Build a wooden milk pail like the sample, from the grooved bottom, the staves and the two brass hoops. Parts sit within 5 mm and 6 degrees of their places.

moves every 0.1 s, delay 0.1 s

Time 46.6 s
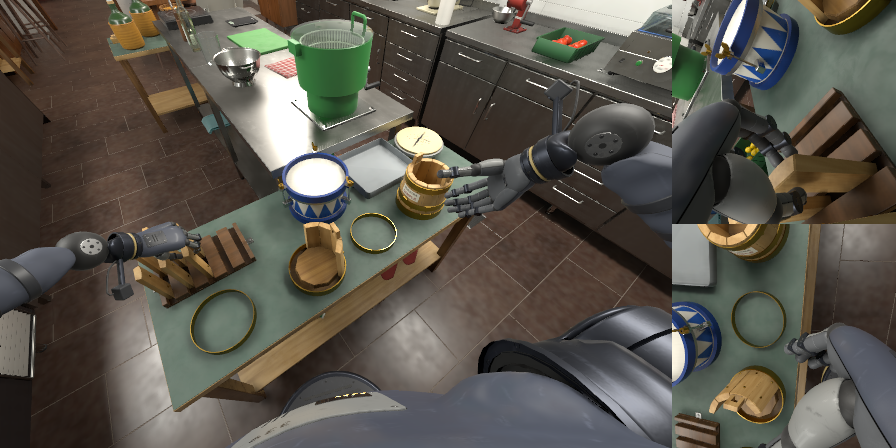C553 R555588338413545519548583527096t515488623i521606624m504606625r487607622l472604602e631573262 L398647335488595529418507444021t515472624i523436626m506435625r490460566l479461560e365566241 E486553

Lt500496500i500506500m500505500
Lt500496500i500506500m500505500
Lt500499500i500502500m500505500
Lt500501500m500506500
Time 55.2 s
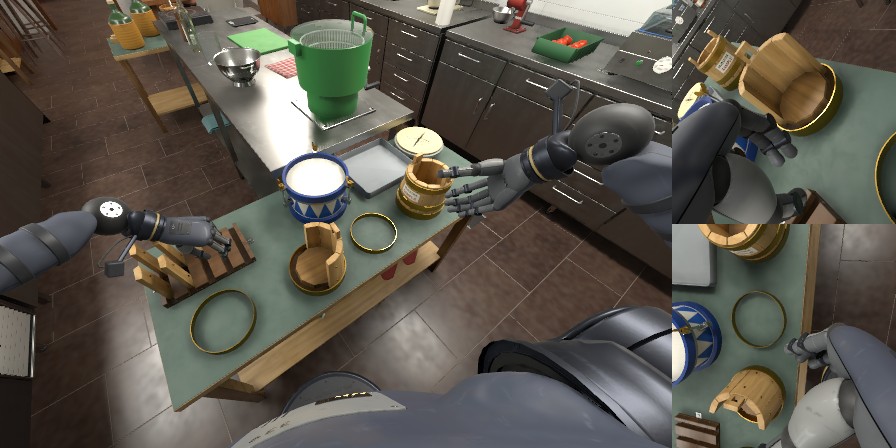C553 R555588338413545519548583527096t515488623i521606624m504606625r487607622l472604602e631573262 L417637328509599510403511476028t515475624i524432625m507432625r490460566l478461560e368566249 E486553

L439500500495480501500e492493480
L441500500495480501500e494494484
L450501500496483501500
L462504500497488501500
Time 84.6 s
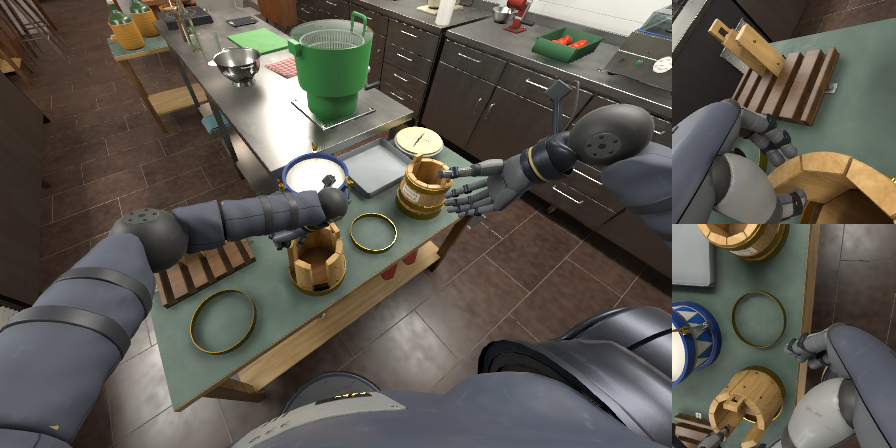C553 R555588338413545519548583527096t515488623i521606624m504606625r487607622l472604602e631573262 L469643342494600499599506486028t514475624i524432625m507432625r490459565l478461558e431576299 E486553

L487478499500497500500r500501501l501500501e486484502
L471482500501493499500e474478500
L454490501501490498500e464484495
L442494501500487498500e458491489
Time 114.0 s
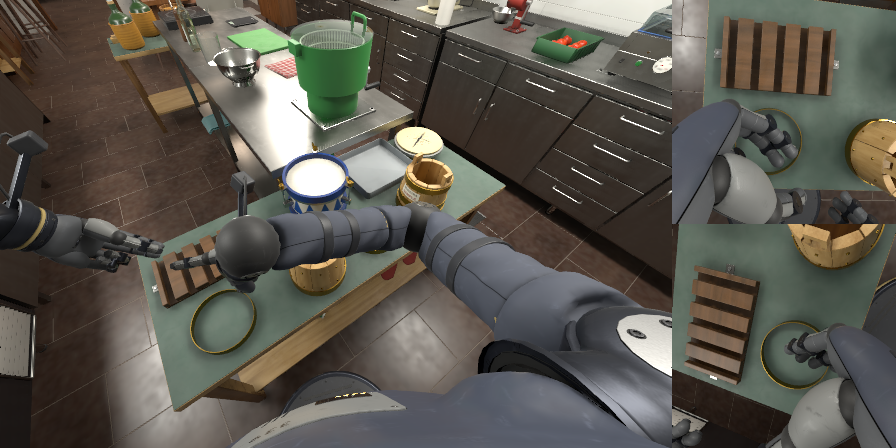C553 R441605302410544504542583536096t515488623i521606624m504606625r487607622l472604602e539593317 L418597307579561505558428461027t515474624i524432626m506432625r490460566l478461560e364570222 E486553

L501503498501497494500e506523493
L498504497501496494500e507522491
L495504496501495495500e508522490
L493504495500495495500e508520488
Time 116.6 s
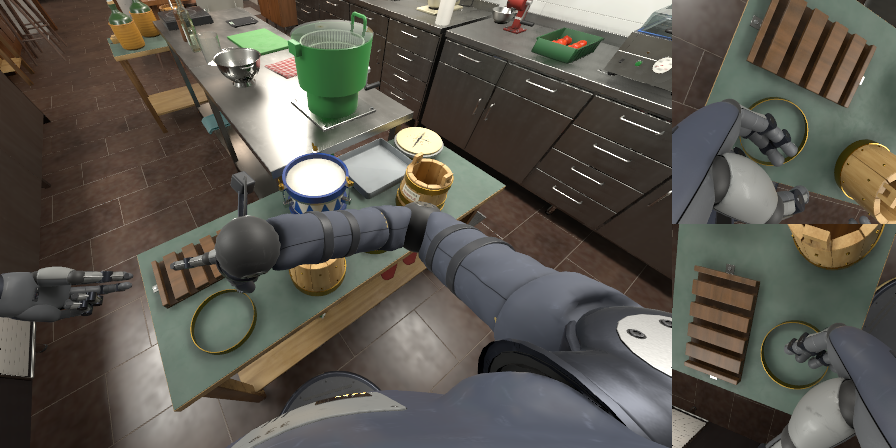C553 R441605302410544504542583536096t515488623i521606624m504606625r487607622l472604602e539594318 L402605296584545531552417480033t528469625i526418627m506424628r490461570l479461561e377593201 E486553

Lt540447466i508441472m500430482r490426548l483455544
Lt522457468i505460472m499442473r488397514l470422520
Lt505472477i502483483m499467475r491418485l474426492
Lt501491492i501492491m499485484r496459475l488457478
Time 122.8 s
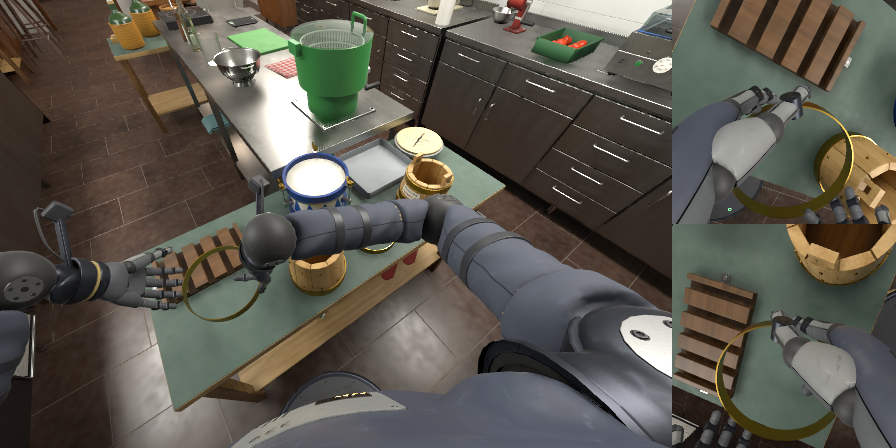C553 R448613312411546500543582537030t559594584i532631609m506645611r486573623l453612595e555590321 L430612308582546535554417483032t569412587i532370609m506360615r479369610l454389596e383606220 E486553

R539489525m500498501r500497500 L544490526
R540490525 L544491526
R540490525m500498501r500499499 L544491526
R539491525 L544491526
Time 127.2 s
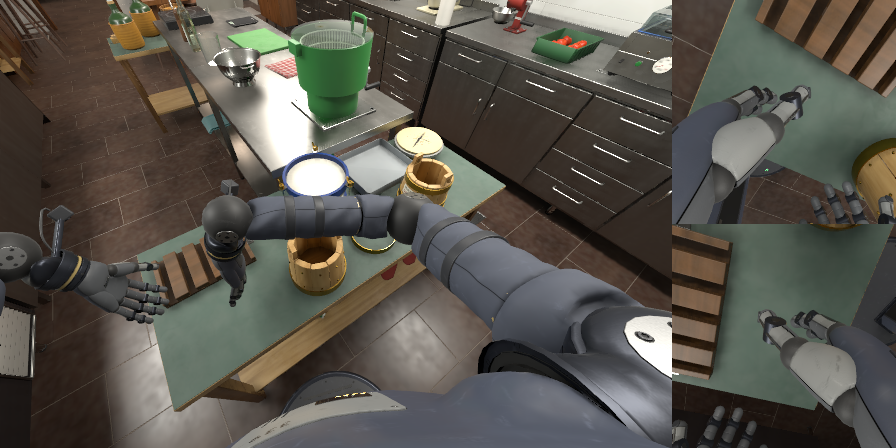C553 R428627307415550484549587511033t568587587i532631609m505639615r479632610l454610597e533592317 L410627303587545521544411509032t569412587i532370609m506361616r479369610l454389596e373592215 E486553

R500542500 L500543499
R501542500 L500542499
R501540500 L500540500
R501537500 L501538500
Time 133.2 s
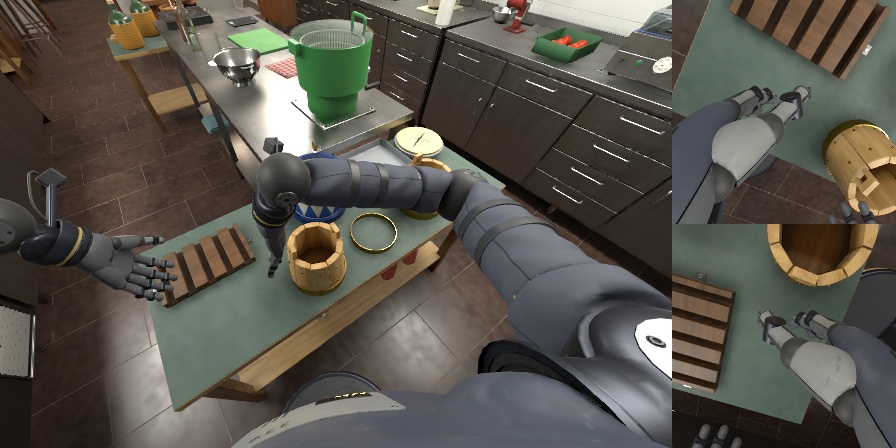C553 R458603318413548490545586523033t568587587i532631609m505639615r479632610l454610597e562580325 L428604311584546528549413499032t569412587i532370609m506361616r479369610l454389596e373592229 E486553

R559489522508499503500 L550488518509499502500
R558489521508499503500 L550489517508499502500
R554490519508499502500 L547489517508499502500
R547492517507499502500 L541490515507499502500
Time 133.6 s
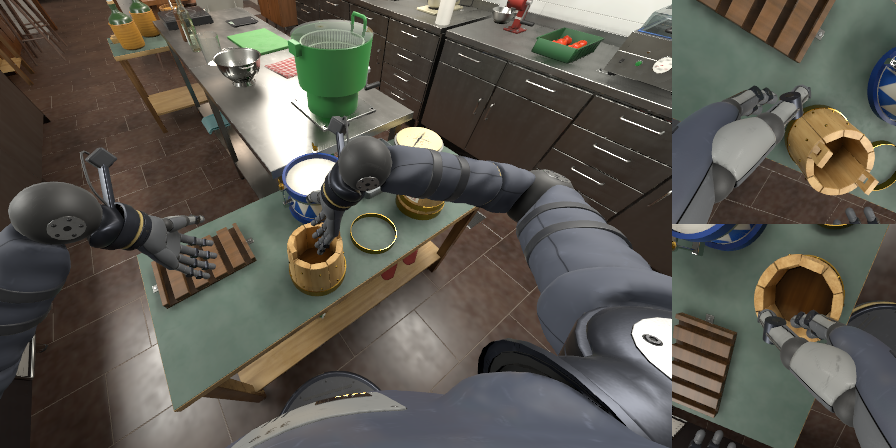C553 R482599327411546494541585534033t568587587i532631609m505639615r479632610l454610597e590576318 L449599319582545535552415489032t569412587i532370609m506361616r479369610l454389596e382598246 E486553

R533494513505499502500 L529493510505499501500
R519496508503499501500 L517496506503499501500
R507498503 L507499502
hold
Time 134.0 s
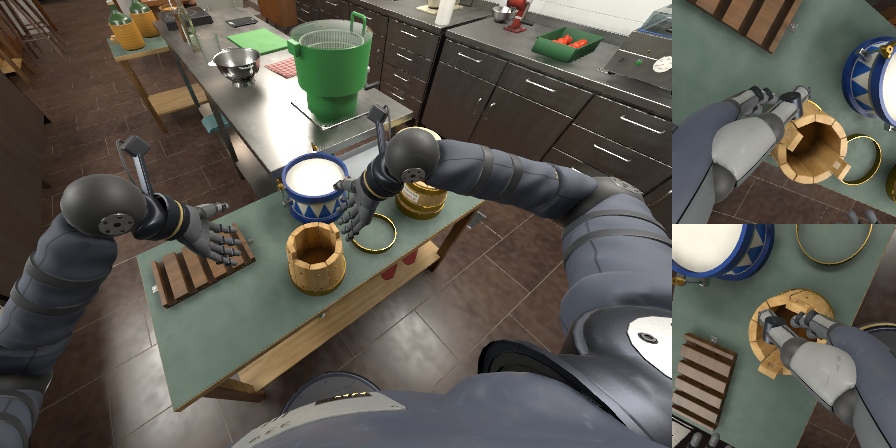C553 R492597331410544495539583539033t568587587i532631609m505639615r479632610l454610597e601573312 L458597322580545539554417485032t569412587i532370609m506361616r479369610l454389596e387600255 E486553

R499500500 L499500500
hold
R501500500 E498500
E485498
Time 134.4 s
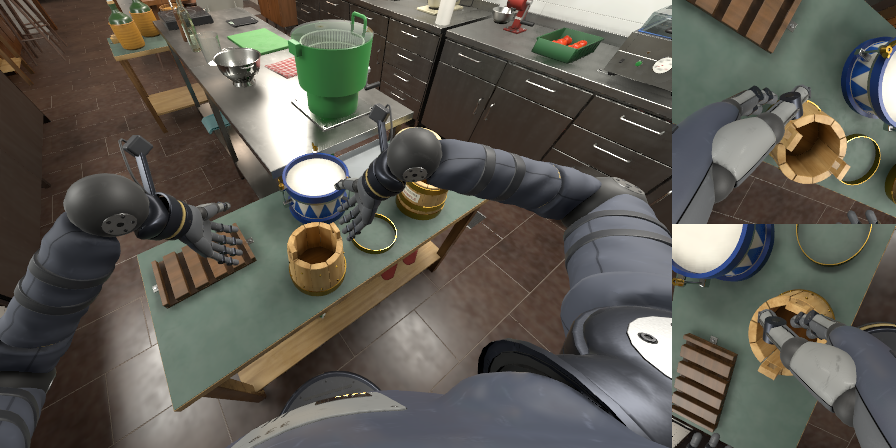C553 R492597331411544495539583539033t568587587i532631609m505639615r479632610l454610597e601573312 L458597322581545539553417485032t569412587i532370609m506361616r479369610l454389596e387600254 E486553

E459494
E427488
E395483
E370480
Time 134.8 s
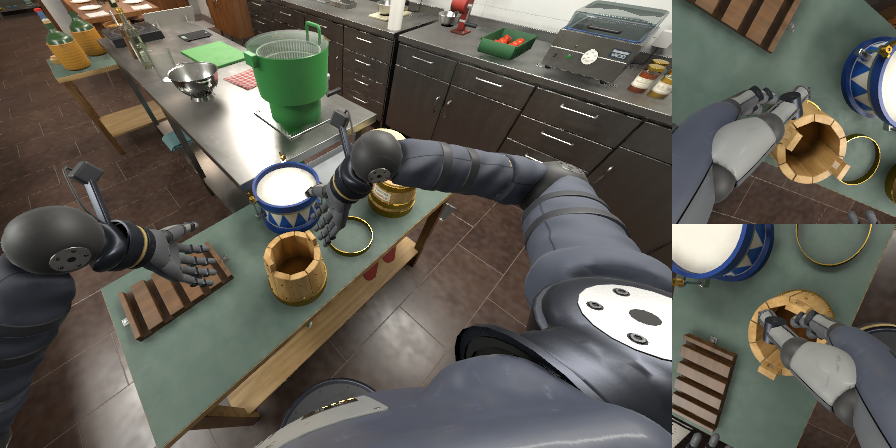C551 R467597325415544473528583548033t568587587i532631609m505639615r479632610l454610597e578574334 L436597308568545558555417499032t569412587i532370609m506361616r479369610l454389596e385601225 E471551

E354478
E349477
E355478
E373480
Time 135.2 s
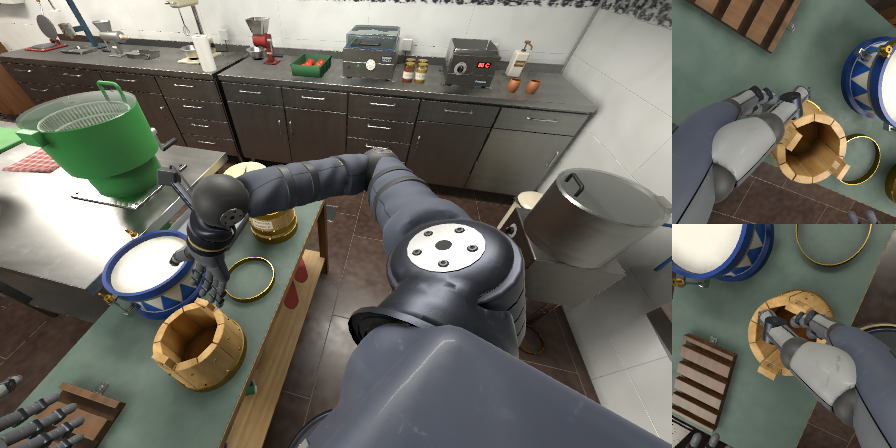C545 R417599286447544428495583555033t568587587i532631609m505639615r479632610l454610597e501576359 L402599255521545587545417532032t569412587i532370609m506361616r479369610l454389596e410603156 E435545

E400484
E434490
hold
hold
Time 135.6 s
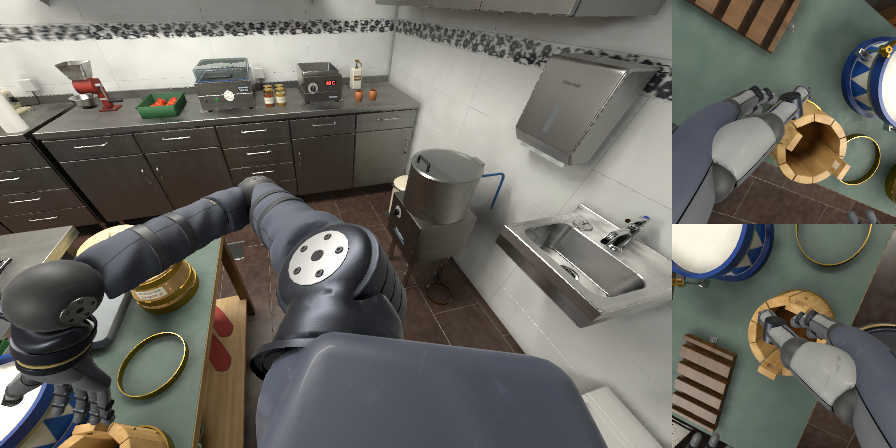C542 R402601254475544414476583550033t568587587i532631609m505639615r479632610l454610597e456577350 L399601218490545589531417546032t569412587i532370609m506361616r479369610l454389596e440604129 E415542

hold
hold
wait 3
B500500499
B500500495
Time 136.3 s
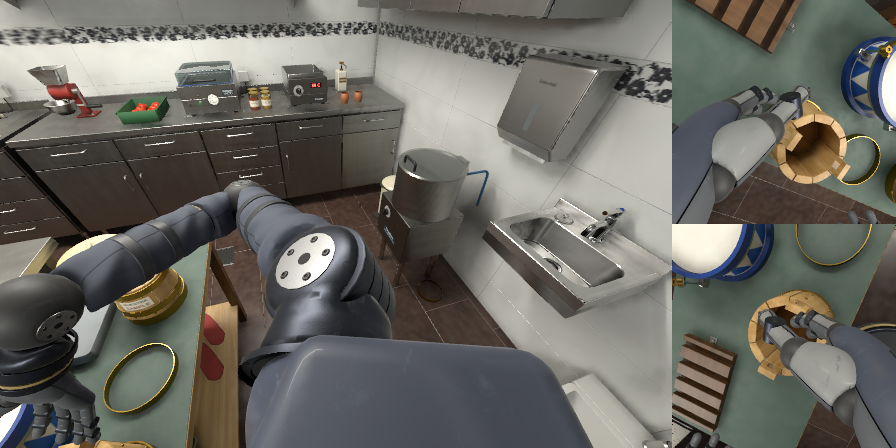C542 R402601252477544413475583549033t568587587i532631609m505639615r479632610l454610597e454577350 L399601217488545589531417546032t569412587i532370609m506361616r479369610l454389596e442604128 E414542

B500500488
B500500482
B500500477
L500500501 B500500472
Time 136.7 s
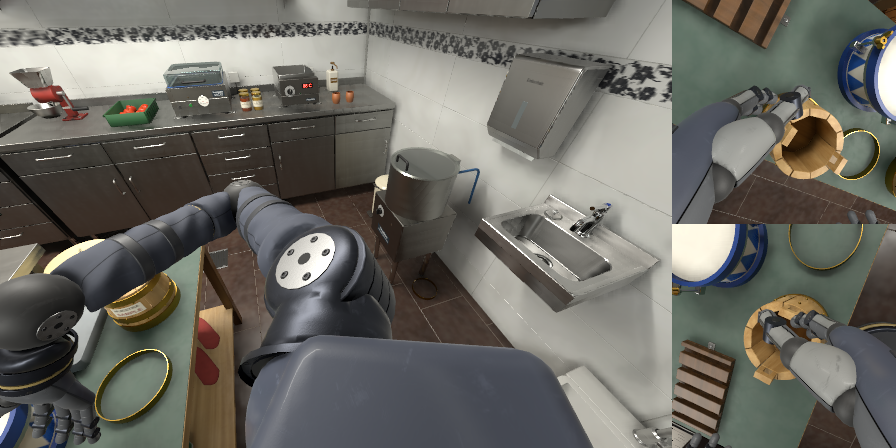C542 R402601252477544413475583549033t568587587i532631609m505639615r479632610l454610597e454577350 L399601217488545589531417546032t569412587i532370609m506361616r479369610l454389596e442604128 E414542

R500500501 B500500466
B500500461
B500500457
B500500452
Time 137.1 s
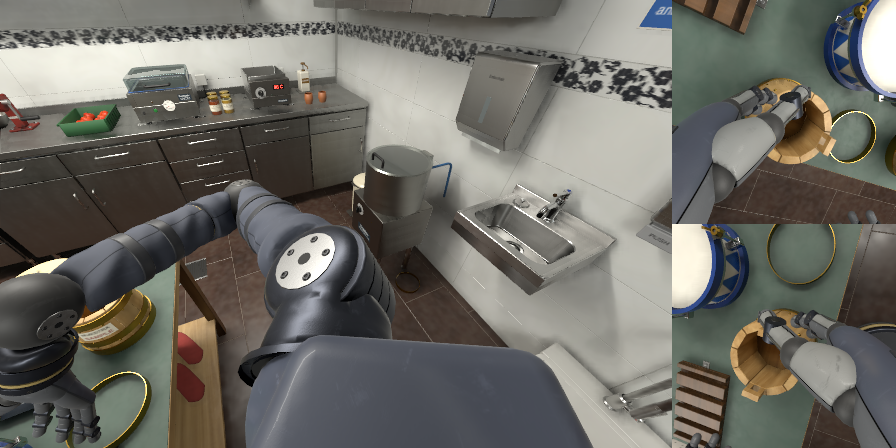C542 R402601252477544413475583549033t568587587i532631609m505639615r479632610l454610597e454577350 L399601217488545589531417546032t569412587i532370609m506361616r479369610l454389596e442604128 E414542

L500500501 B500500447
B500500442
R501500501 B500500439
B500500435
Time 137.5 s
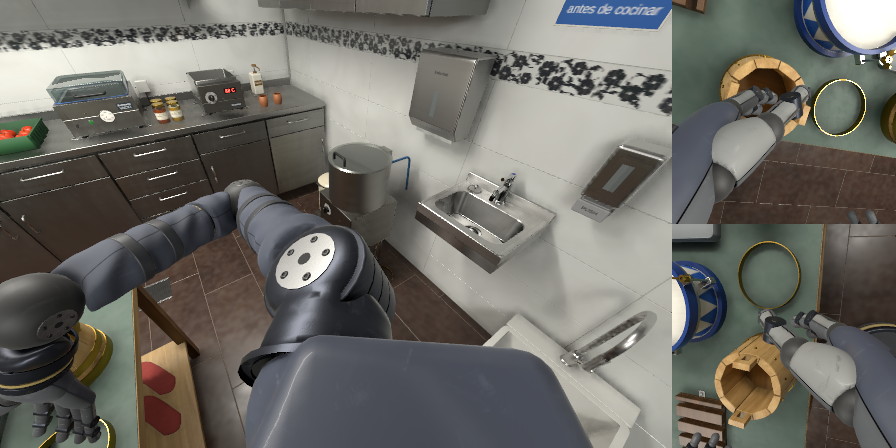C542 R402601252477544413475583549033t568587587i532631609m505639615r479632610l454610597e454577350 L399601217488545589531417546032t569412587i532370609m506361616r479369610l454389596e442604128 E414542

B500500431
L501499501 B500500428
B500500425
L501500500500501500500 B500500422
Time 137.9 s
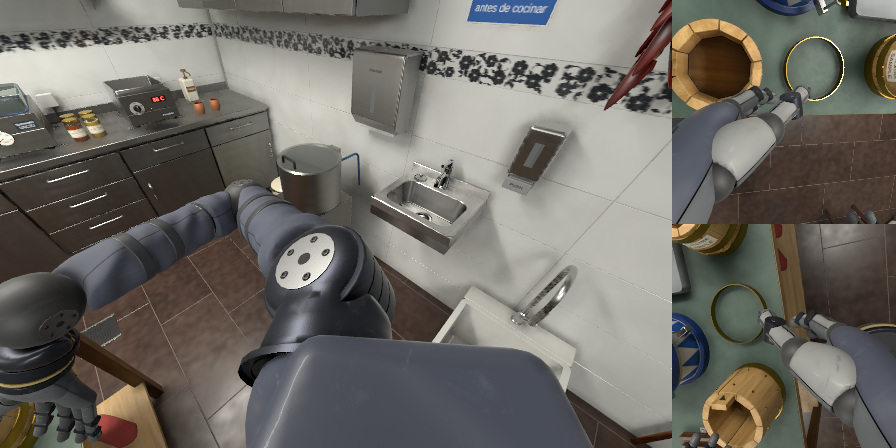C542 R402601252477544413475583549033t568587587i532631609m505639615r479632610l454610597e454577350 L399601217488545589531417546032t569412587i532370609m506361616r479369610l454389596e441604129 E414542

L500500500 B500500420
L500500500 B500500418
R500499500500501500500 B500500416
B500500414
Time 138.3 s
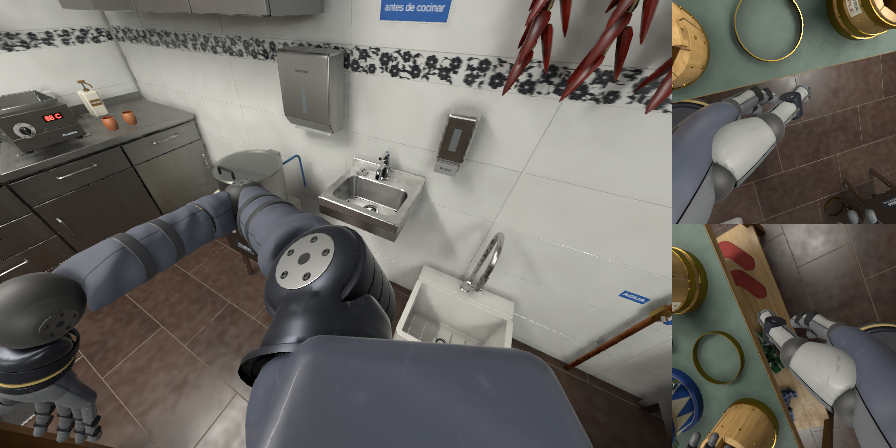C542 R402601252476544414476583550033t568587587i532631609m505639615r479632610l454610597e454577350 L399601217489545589531417546032t569412587i532370609m506361616r479369610l454389596e441604128 E414542

B500500414
R501500500 B500500413
B500500413
B500500413
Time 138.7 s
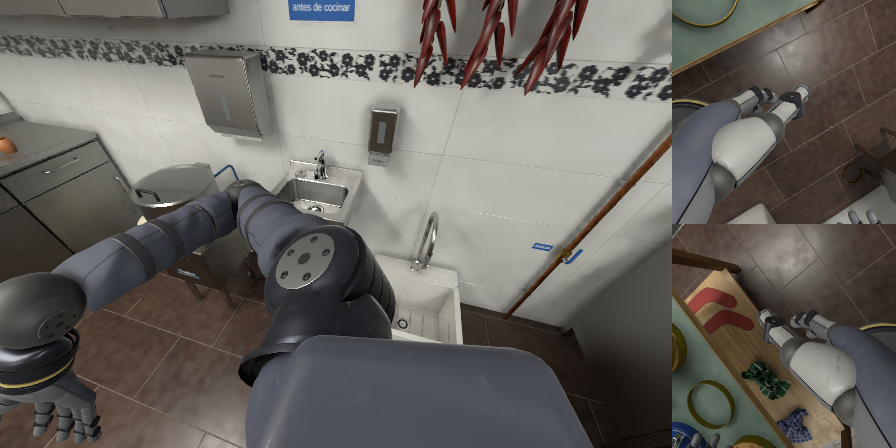C542 R402601252476544414476583550033t568587587i532631609m505639615r479632610l454610597e454577350 L399601217489545589531417546032t569412587i532370609m506361616r479369610l454389596e442604128 E414542

B500500414
B500500415
B500500416
B500500417
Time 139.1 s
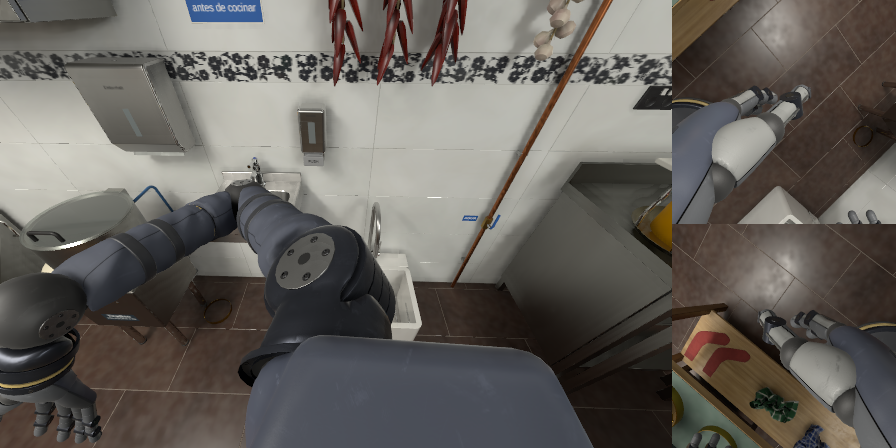C542 R402601252476544414476583550033t568587587i532631609m505639615r479632610l454610597e454577350 L399601217489545589531417546032t569412587i532370609m506361616r479369610l454389596e441604128 E414542

B500500419
B500500422
B500500425
B500500428
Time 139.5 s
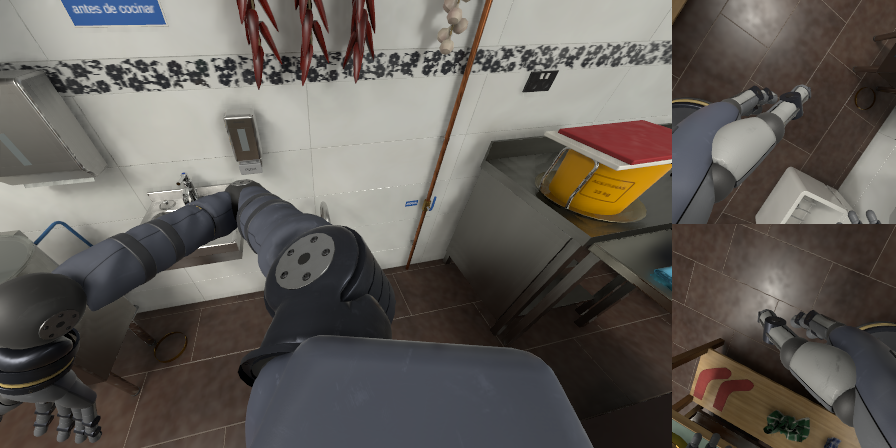C542 R402601252476544414476583550033t568587587i532631609m505639615r479632610l454610597e454577350 L399601217489545589531417546032t569412587i532370609m506361616r479369610l454389596e441604128 E414542

B500500432
B500500436
B500500439
B500500443
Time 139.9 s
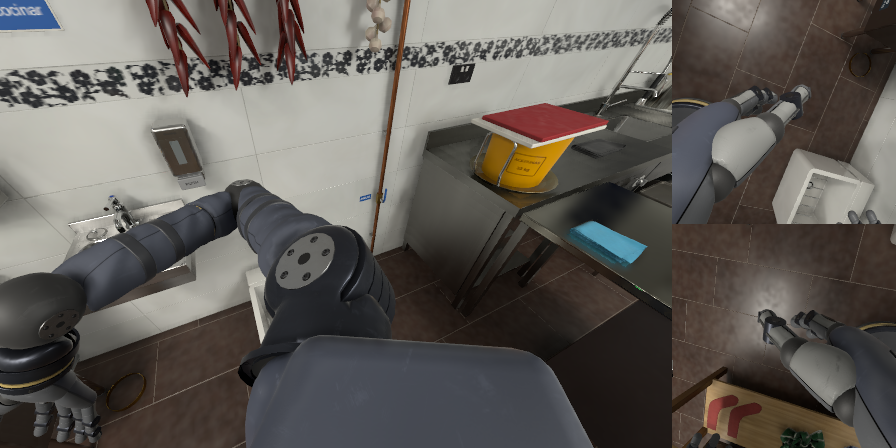C542 R402601252476544414476583550033t568587587i532631609m505639615r479632610l454610597e454577350 L399601217489545589531417546032t569412587i532370609m506361616r479369610l454389596e441604128 E414542

B500500447
R500500499 B500500452
B500500457
B500500463
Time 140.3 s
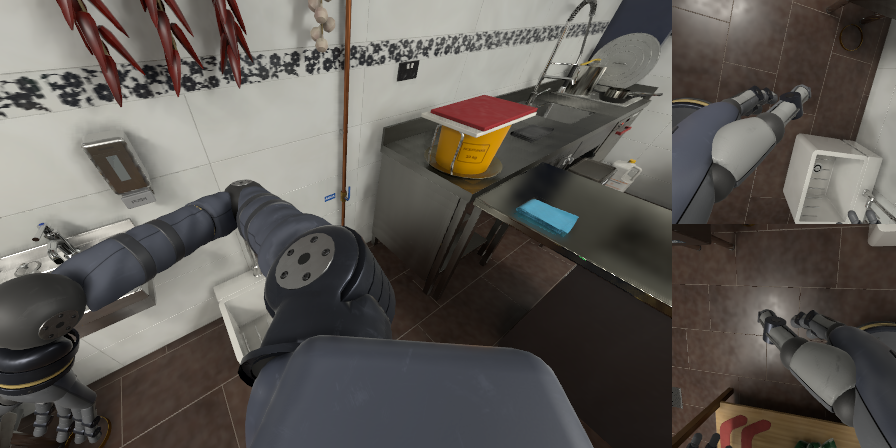C542 R402601252476544414476583550033t568587587i532631609m505639615r479632610l454610597e454577350 L399601217489545589531417546032t569412587i532370609m506361616r479369610l454389596e441604128 E414542

L500500499 B500500468
B500500473
L501500499 B500500478
B500500483
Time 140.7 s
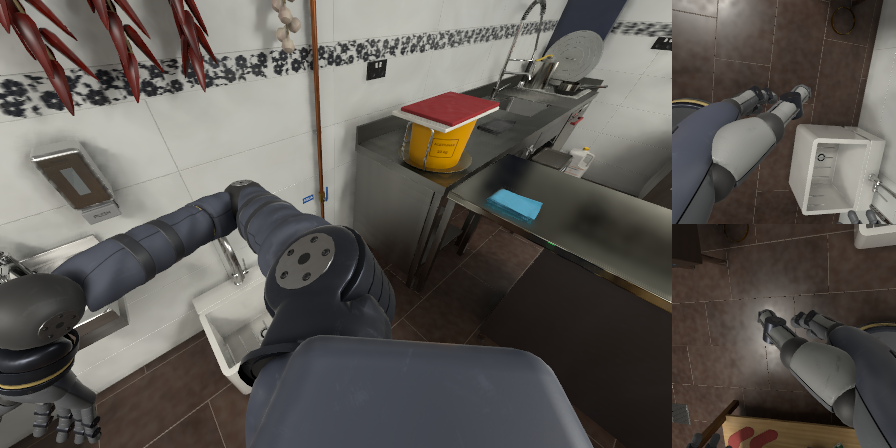C542 R402601252476544414476583550033t568587587i532631609m505639615r479632610l454610597e454577350 L399601217489545589531417546032t569412587i532370609m506361616r479369610l454389596e442604128 E414542

R500500499500499500500 L500500498 B500500489
L500500498500499500500 B500500495
L500500499
hold
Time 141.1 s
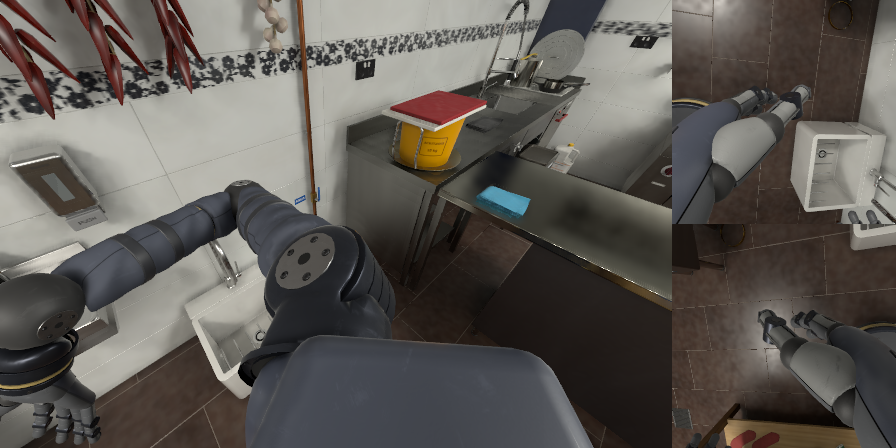C542 R402601252477544413475583549033t568587587i532631609m505639615r479632610l454610597e454577350 L399601217488545589530417546032t569412587i532370609m506361616r479369610l454389596e442604128 E414542

hold
hold
E503500
E518502
E544506
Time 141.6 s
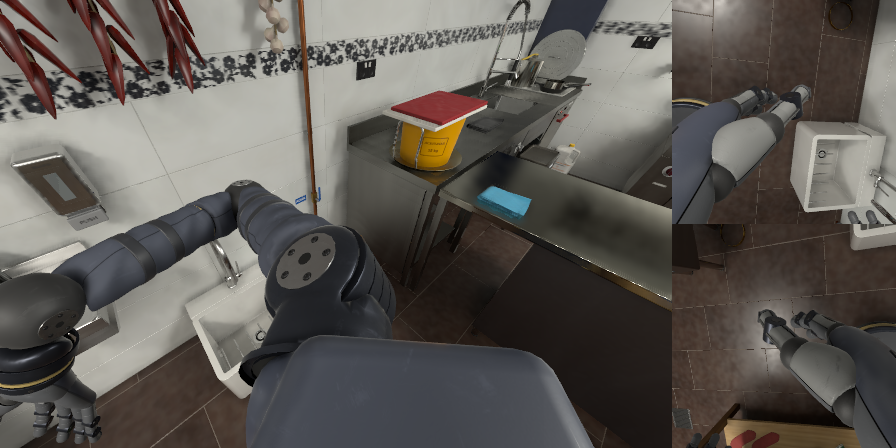C542 R402601254475544414476583550033t568587587i532631609m505639615r479632610l454610597e456577351 L399601219490545589531417546032t569412587i532370609m506361616r479369610l454389596e440604129 E415542

E575511
E606516
E631520
E649523
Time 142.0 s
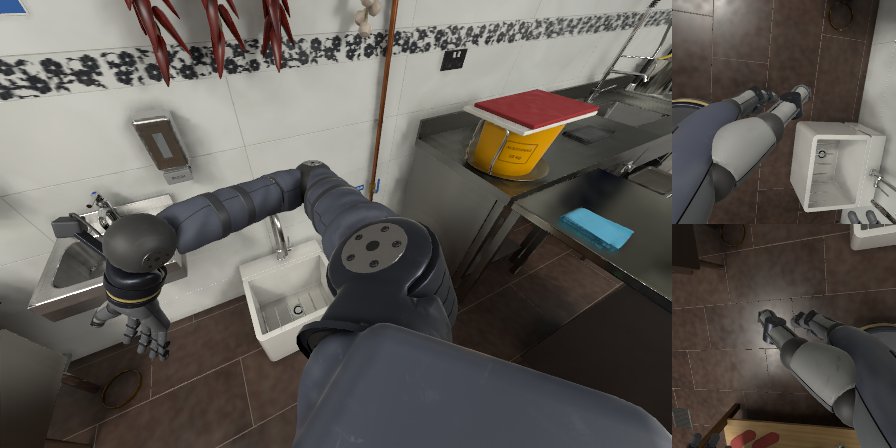C545 R420599290444544430497583555033t568587587i532631609m505639615r479632610l454610597e507576359 L403599259525545586546417530032t569412587i532370609m506361616r479369610l454389596e407603160 E438546

E659524
E659524
E650523
E633520
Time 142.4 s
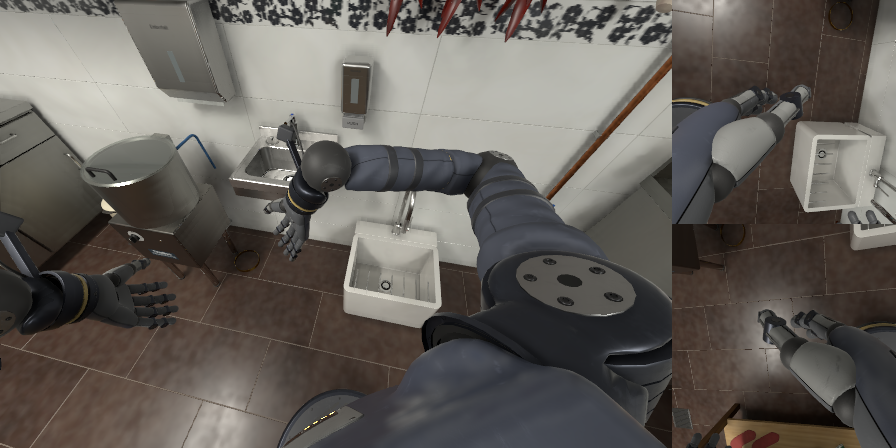C551 R476597328413544480532583545033t568587587i532631609m505639615r479632610l454610597e587574327 L443597314573545551555417494032t569412587i532370609m506361616r479369610l454389596e385601235 E476551

E607516
E576511
hold
hold
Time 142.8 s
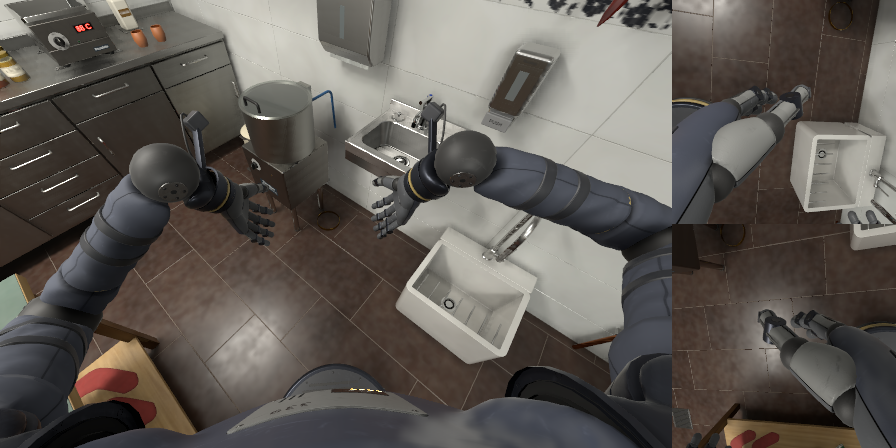C554 R515596331412544515547583529033t568587587i532631609m505639615r479632610l454610597e617572288 L479596330587545520549417474032t569412587i532370609m506361616r479369610l454389596e395600279 E499555

hold
hold
hold
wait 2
R500501500498505499500 L496500500
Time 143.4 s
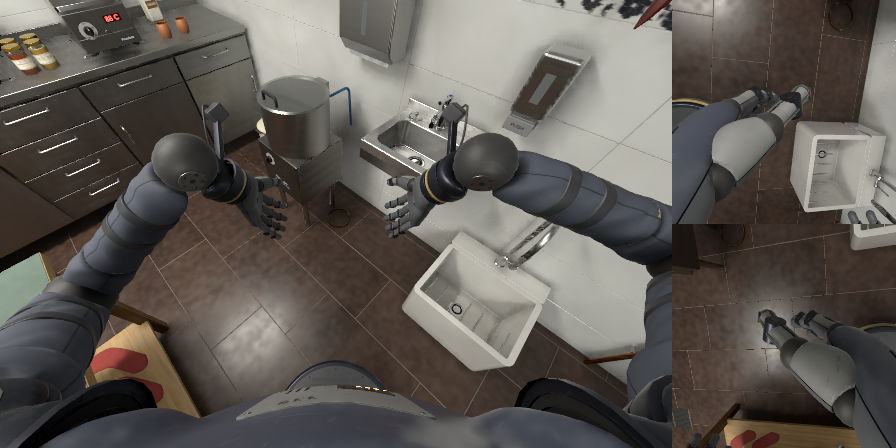C555 R517596330412544517547583528033t568587587i532631609m505639615r479632610l454610597e618572285 L482596330588545518548417473032t569412587i532370609m506361616r479369610l454389596e396600281 E500555

R500502499496512498500 L492500501499499500500
R500504498492523496500 L485500502499498500500
R500505498490531495500 L478500502500497500500
R500505498489535494500 L469500502501497500500
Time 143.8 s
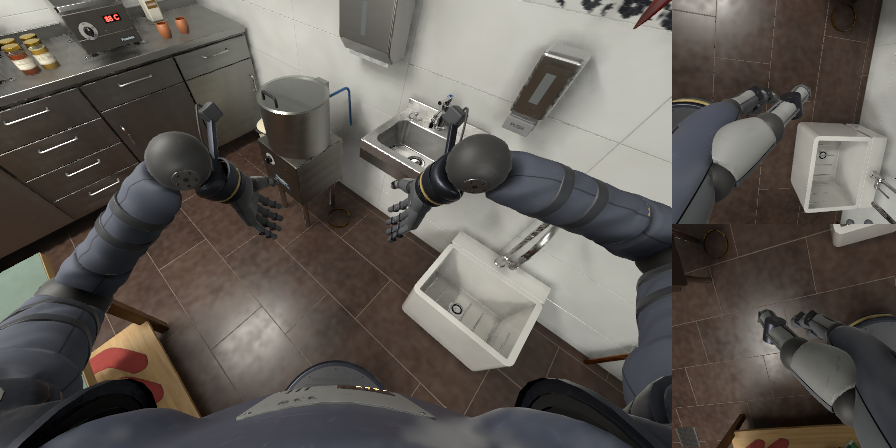C555 R518598330420550534555583508033t568587587i532631609m505639615r479632610l454610597e612573291 L477596331587545519549417475032t569412587i532370609m506361616r479369610l454389596e392598278 E500555

R499505498488537494500 L463500502500496500500
R499506498488537494500e467491529 L460500501500496500500
R499506499488537494500e473475528 L459500501500496500500
R500506500488537495500e476463525 L458500499500496500500
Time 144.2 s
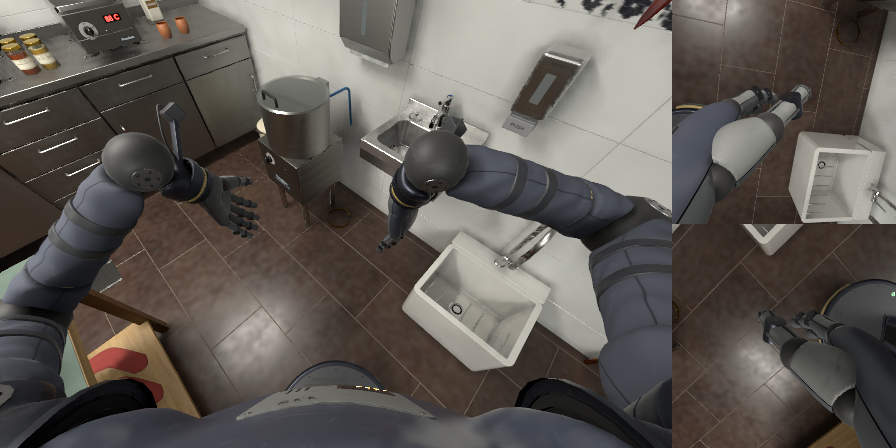C555 R519601331451564559555575464033t568587587i532631609m505639615r479632610l454610597e599569303 L461596332586545525550417477032t569412587i532370609m506361616r479369610l454389596e381594266 E500555

R500506500488537496500e481461520 L458500497500496500500
R501506501488537498500e482472514 L459500495500496500500
R501506501488537500500e484490509 L459501494500495500500
R501507502488537502500 L459501492500495500500
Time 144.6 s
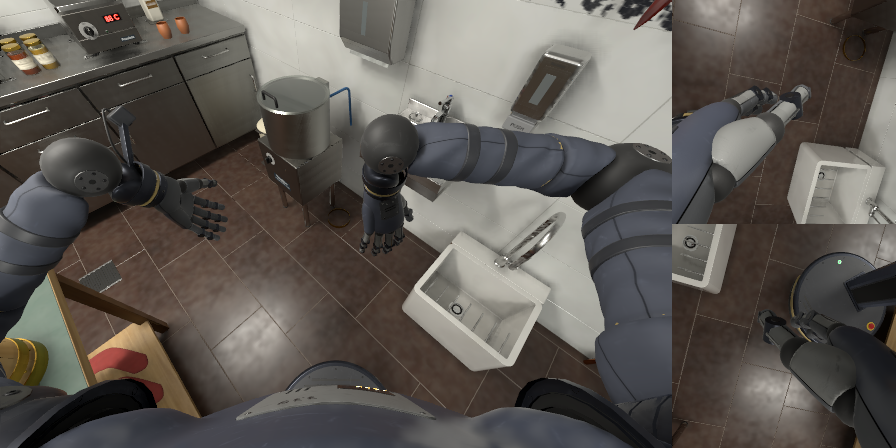C555 R521604331489577563527563428033t568587587i532631609m505639615r479632610l454610597e591558310 L443596331584545530551416480032t569412587i532370609m506361616r479369610l454389596e371586251 E500555

R501507503489537503500 L460500491500496501500
R502507503490537505500 L461499489500496501500e495496465
R502507503490537506500 L461500487500496500500
R503507503491537507500 L461500485500496500500
